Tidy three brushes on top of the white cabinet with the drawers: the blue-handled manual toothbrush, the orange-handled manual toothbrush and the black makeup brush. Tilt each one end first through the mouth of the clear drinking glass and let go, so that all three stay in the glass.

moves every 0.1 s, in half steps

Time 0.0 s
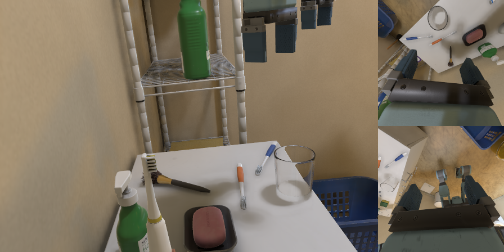C520 R591518484500600500570500571094e679487529 L536522395500600500430500429094e566495301

L500500500500500500484
L500514508502508502500
L500534518505518505467
L500548527508526508500
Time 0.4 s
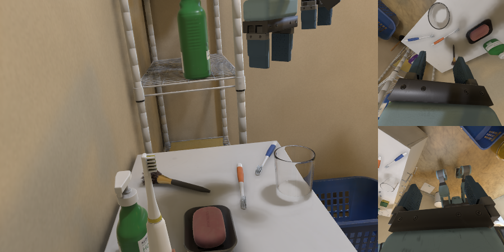C520 R591518484500600500570500571094e679487529 L536527397498600503424500435061e566496302

L501554531510532508484
L501554531512534508500
L503552530514534507500
L502550528514534507500
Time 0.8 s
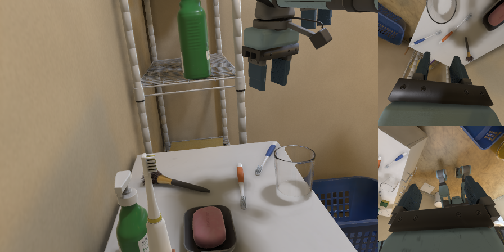C520 R591518484500600500570500571094e679487529 L536539404494599513410500457045e565499302

L502550528513534505500
L502550528513534505500
L500548529513534503500
L502546528515534503500
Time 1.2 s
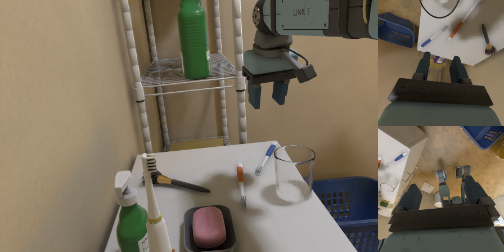C520 R591518484500600500570500571094e679487529 L536550411496597524402500483045e564502303

L504546528515534503500
L504548526515534501500
L502548528514534499500
L505550530514534499500
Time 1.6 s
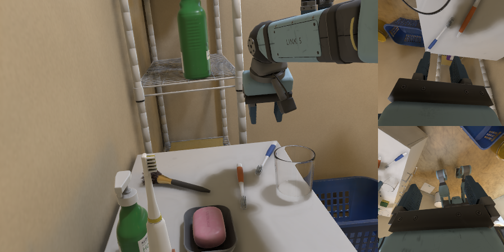C520 R591518484500600500570500571094e679487529 L537560417504594535400500509045e562504305

L505550530514534499500
L504552528514534497500
L506554527516534497500
L506552529514530497500
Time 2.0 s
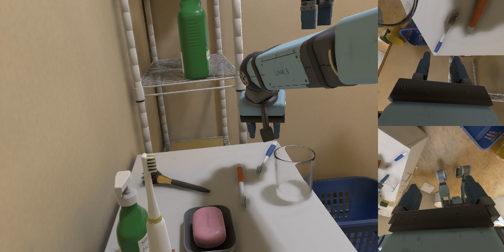C520 R591518484500600500570500571094e679487529 L538572423516589543406500535045e559507310

L504548528511528495500
L502534520507520496500
L502516508
hold
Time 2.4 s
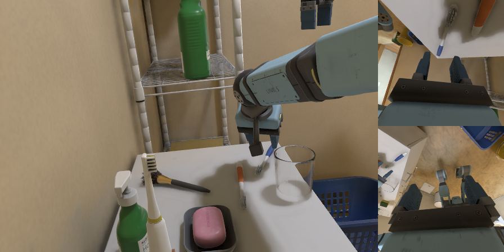C520 R591518484500600500570500571094e679487529 L539578427523587544411500545045e557509315

hold
L500502500
L500518500500502500500
L498538498502502500493
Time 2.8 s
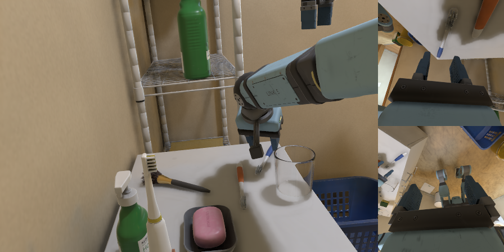C520 R591518484500600500570500571094e679487529 L539580427523587544411500546045e556509315

L498548498502502500500
L500550500500502500485
L500542500e493504516
L500528500
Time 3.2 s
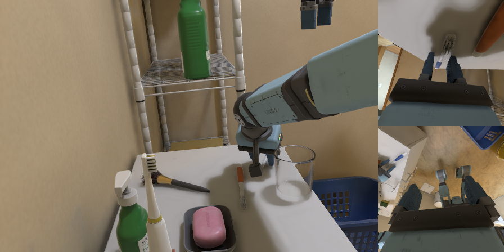C520 R591518484500600500570500571094e679487529 L539591427523587544412500547030e555512318

L500514500
hold
hold
hold
L500506500500500500470
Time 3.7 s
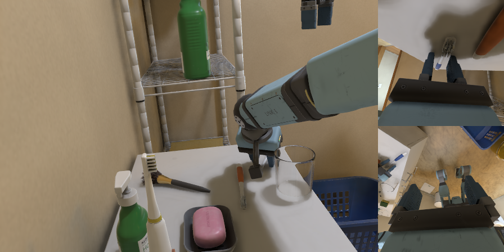C520 R591518484500600500570500571094e679487529 L539591427523587544412500547030e555512319

hold
hold
hold
hold
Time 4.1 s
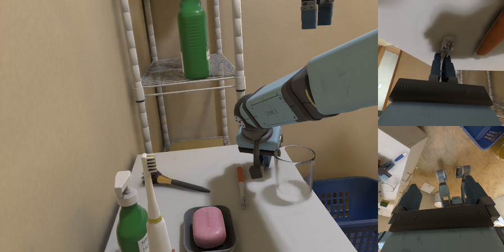C520 R591518484500600500570500571094e679487529 L539591427524587544412500547007e555512319

hold
L498490500
L498462498
L495438495493498504500
L493432489484496510500
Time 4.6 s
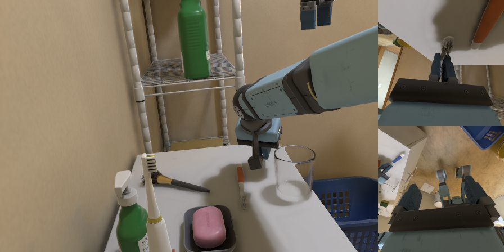C520 R591518484500600500570500571094e679487529 L538584426522588542411500546007e556510316

L491432486474494514500e502464502
L486430483468494513500e500458510
L481430480466494514500e500460510
L480432474467492516500e500460516
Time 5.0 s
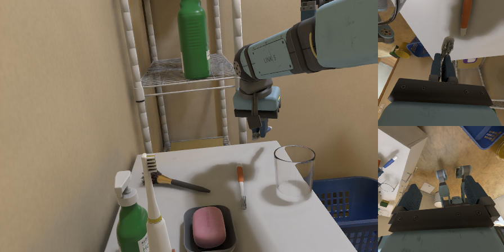C520 R591518484500600500570500571094e679487529 L535569422511597523409500542007e556502317

L481436471467492516500
L479436472466494514500
L479438470464494514500e496482519
L480440465464492514500
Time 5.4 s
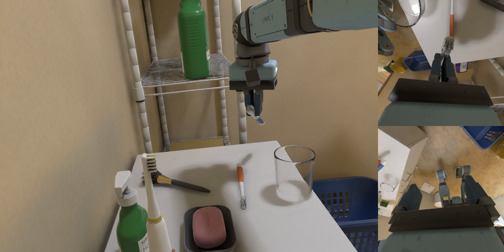C520 R591518484500600500570500571094e679487529 L531554416499600498407500537007e556496320

L485444458466492512500
L494444454466492512500
L505450448464494512500
L515458439463494510500
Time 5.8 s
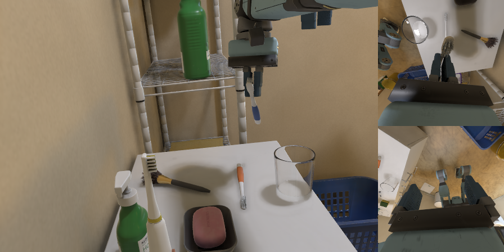C520 R591518484500600500570500571094e679487529 L529542406490596472405499532007e557491321

L526470433463492510500
L536482431463492510500e511492477
L541490436467494509500e514484479
L543498445471494506500e516466488
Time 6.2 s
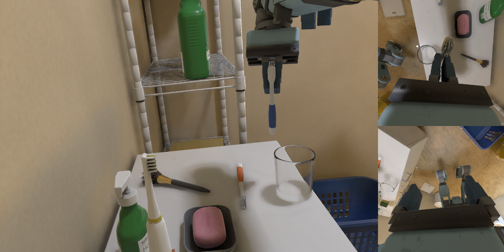C520 R591518484500600500570500571094e679487529 L535538393485586451404499528007e560489316

L533502462478496503500e514462497
L515500482e508478498
hold
hold
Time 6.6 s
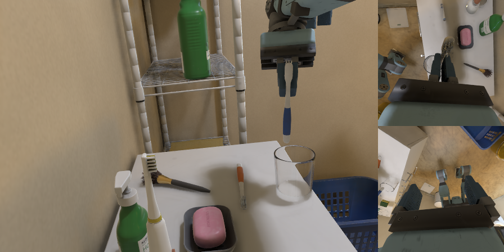C520 R591518484500600500570500571094e679487529 L541537386484579440403500525007e562484316

L500502500
hold
L500504500
L500524500
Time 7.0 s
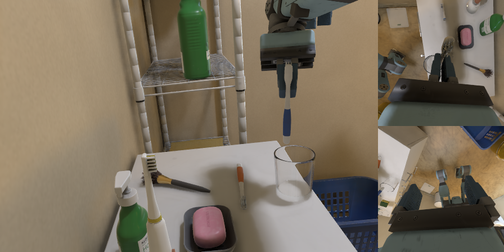C520 R591518484500600500570500571094e679487529 L541538386485579440403500525007e561484316

L500546500500498502500
L500566498
L500576500
L500570500
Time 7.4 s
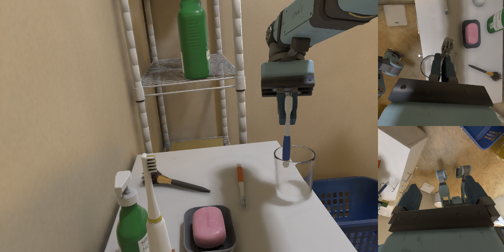C520 R591518484500600500570500571094e679487529 L541553386485579440403500525007e559488318

L500558500e489528507
L500542500
L500528500
L500514500
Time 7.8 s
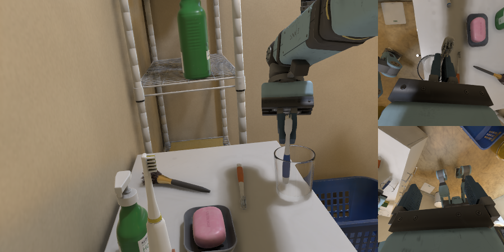C520 R591518484500600500570500571094e679487529 L540562386484579440403499525007e557492319

hold
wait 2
L500500500500500500515
hold
hold
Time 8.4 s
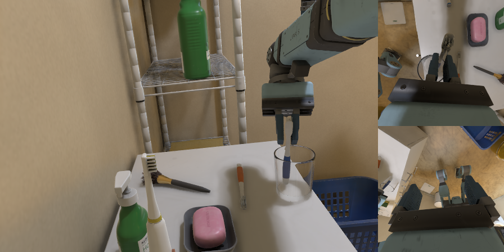C520 R591518484500600500570500571094e679487529 L541562386484579440403499525022e557493319

hold
hold
hold
hold
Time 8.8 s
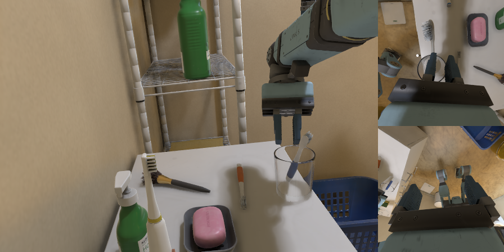C520 R591518484500600500570500571094e679487529 L541562386484579440403499525022e557493319

L502478510
L502456520502500500500
L502448526510500498500
L498450527519498494500
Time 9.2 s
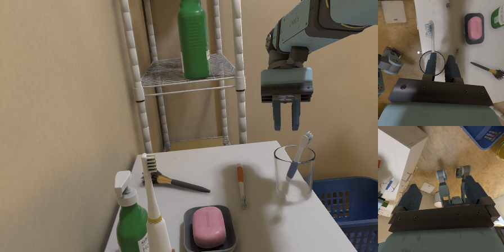C520 R591518484500600500570500571094e679487529 L541554390485581443403499525022e558490320

L483456524527496492500
L470468521533496493508
L462496513535496492500
L461524507535496492508
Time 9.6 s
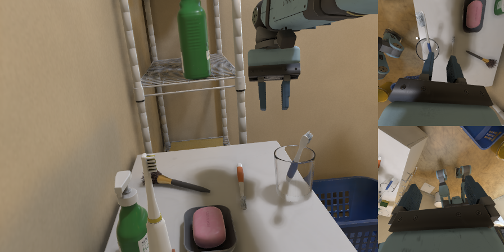C520 R591518484500600500570500571094e679487529 L535548394492593463402500522030e560493314

L464542504533496493500e508546463
L468548505534496495508e509550465
L472550504536496494500
L477550505536494494500
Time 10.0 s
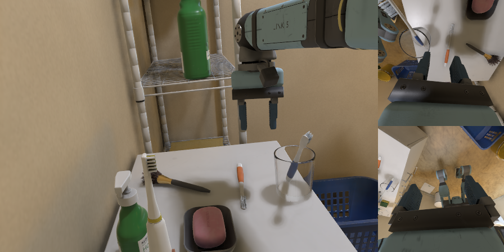C520 R591518484500600500570500571094e679487529 L528558395498599488402500518045e562502306

L479552505536496494500
L479552507536496494500
L479556505536496494500
L479556505534496497500
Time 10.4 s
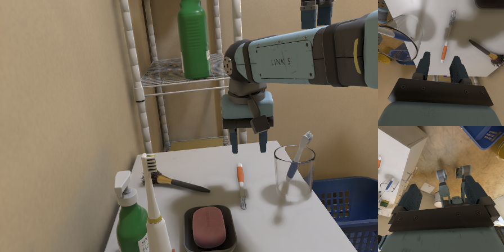C520 R591518484500600500570500571094e679487529 L523569397503599515401500515045e565509300

L480554504532496497500
L484548503528496496500
L490528502516498498500
hold
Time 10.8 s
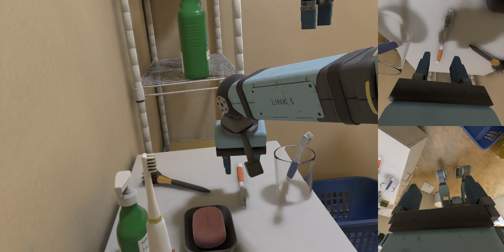C520 R591518484500600500570500571094e679487529 L519579397504594534401500512045e566513297

hold
L502500500
L500504500
L500520500
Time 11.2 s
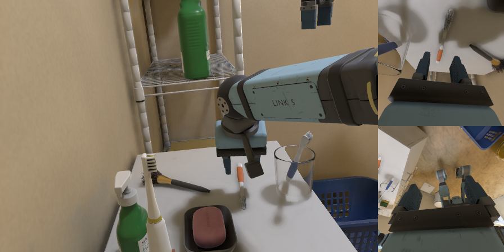C520 R591518484500600500570500571094e679487529 L520579397504594534401500512045e566513297

L500538500500498498493
L500550500
L500552500500498500485
L500542500
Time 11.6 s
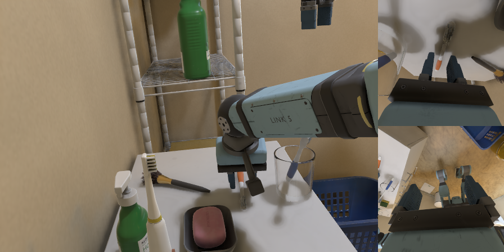C520 R591518484500600500570500571094e679487529 L520589397504594534401501511030e565514299

L500528500
L500514500
hold
hold
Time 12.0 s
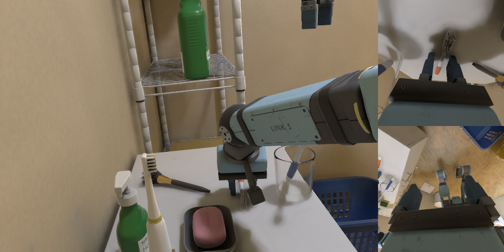C520 R591518484500600500570500571094e679487529 L519592397504594534401500511030e564514300

hold
L500506500500500500470
hold
hold
hold
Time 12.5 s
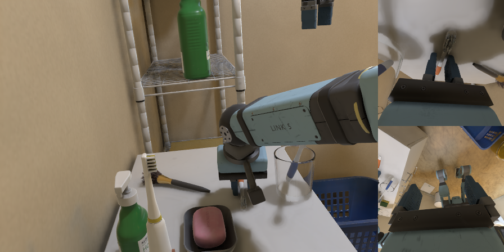C520 R591518484500600500570500571094e679487529 L520592397504594534401500511021e564514300

hold
hold
L500492500
L500466500
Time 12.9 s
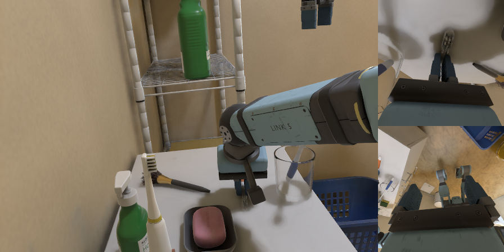C520 R591518484500600500570500571094e679487529 L520592397504594534401500511007e565514300

L500446502494506501500
L504444501484514502500
L507448503478520503500
L507452503475522506500
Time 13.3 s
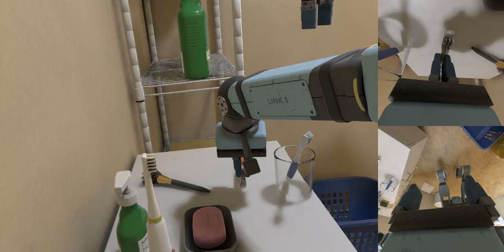C520 R591518484500600500570500571094e679487529 L521580397505597524402500520007e564512301

L507452503471524506500
L509452504471524508500
L510454506472524510500
L510456506474524510500e486470530
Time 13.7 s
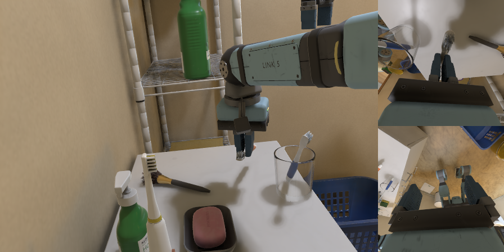C520 R591518484500600500570500571094e679487529 L522569398501600502407500538007e561508306

L510458506474524512500
L510456508474524514500
L510458510474524514500
L508458510475524516500
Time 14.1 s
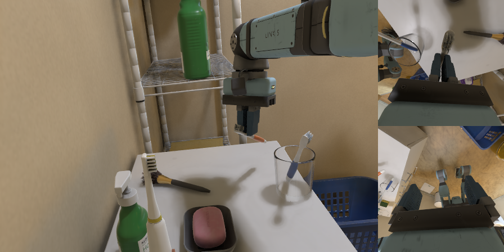C520 R591518484500600500570500571094e679487529 L524560400489598483416500554007e558502313

L510458510475526516500
L512460510477524517500
L514460507480524519500
L516460507480524521500e498476519
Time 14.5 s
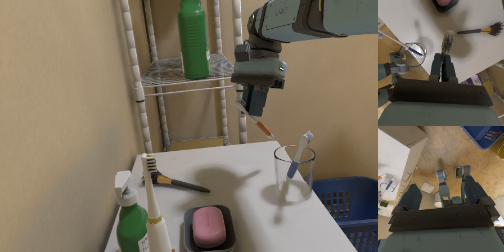C520 R591518484500600500570500571094e679487529 L527552402474592471426500567007e557497317

L517460504480524521500e501474512
L522462499480524521500e502478510
L527466494482524522500
L530470489483524524500
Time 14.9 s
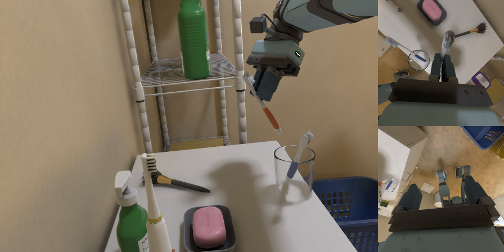C520 R591518484500600500570500571094e679487529 L532542402451580465442500582007e558493319

L531476485483524524500
L533480480485522524500
L536486476487522525500
L537490473490524527500
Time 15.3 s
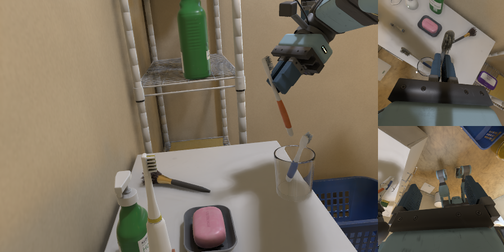C520 R591518484500600500570500571094e679487529 L540537398431564468458500591007e559493314

L535496472489524525500
L532500470491520523500
L524502478494514518500
L510500492
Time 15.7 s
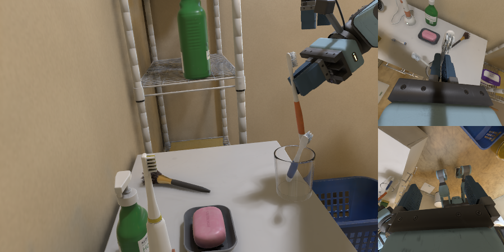C520 R591518484500600500570500571094e679487529 L546537392416549476472500596007e562498307

hold
hold
hold
L502524498
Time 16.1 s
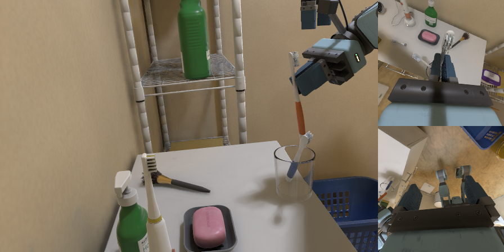C520 R591518484500600500570500571094e679487529 L547537392416549476473500596007e562498307

L502550500500502500500
L498568500
L498576500e488532511
L500570500e488536513
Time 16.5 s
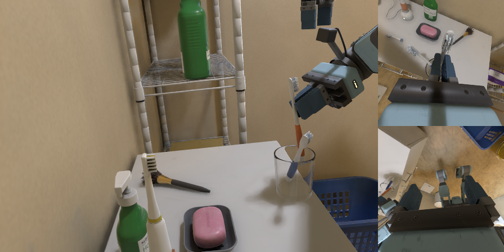C520 R591518484500600500570500571094e679487529 L547550392416548476473500596007e560502309

L502558500e490526512
L502540500e494516510
L500528500e497514503
L500514500
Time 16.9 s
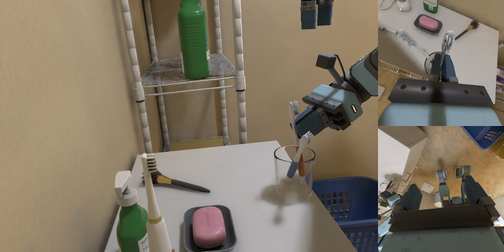C520 R591518484500600500570500571094e679487529 L547560392416548477473500596007e559507311

hold
L500502500
hold
L500502500500500498515
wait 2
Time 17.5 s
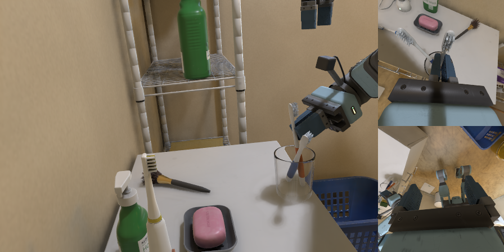C520 R591518484500600500570500571094e679487529 L547561392416548477473500596010e559507311

L500502500
hold
hold
hold
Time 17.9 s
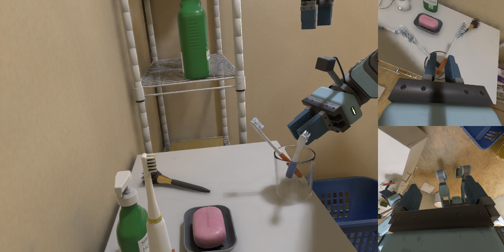C520 R591518484500600500570500571094e679487529 L547561392416549477473501596022e559507311

L511478506
L520458514502502500500
L499450523503508493500
L467452528503514485500
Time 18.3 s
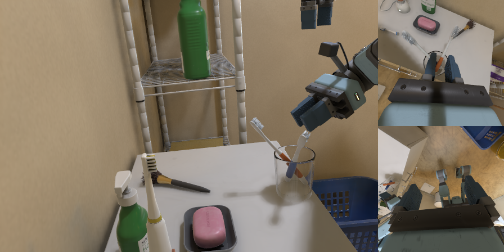C520 R591518484500600500570500571094e679487529 L548553395416551479476500597022e559505311

L435470529505518476500
L413490525505522474500
L409506522505524474500
L412516519502524473508e510502481
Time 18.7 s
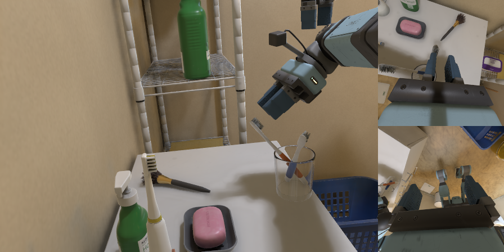C520 R591518484500600500570500571094e679487529 L531550401425566494491500600022e562506304

L416526517500524473500e505496493
L420530518500524473515
L422536517500524471500
L423540515498526472508
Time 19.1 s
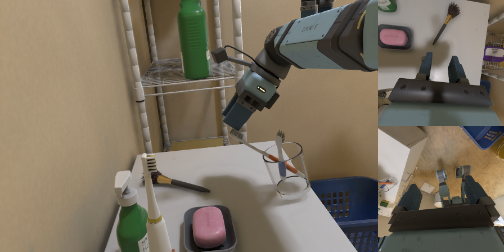C520 R591518484500600500570500571094e679487529 L513556405441581505509500600037e562505305

L425542514496526474500
L426542516496524474500
L423544515494524473500
L423548513492524473500
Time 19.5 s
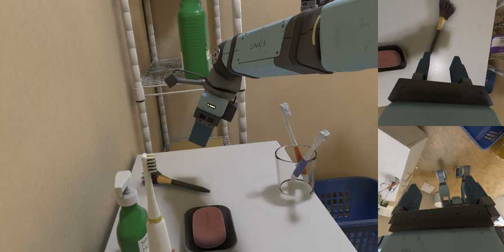C520 R591518484500600500570500571094e679487529 L497565408461591512528500596045e557504314

L423552513492522475500e469498574
L425554513491522477500e469504583
L435546512492520481500e474512577
L451536509493514487500
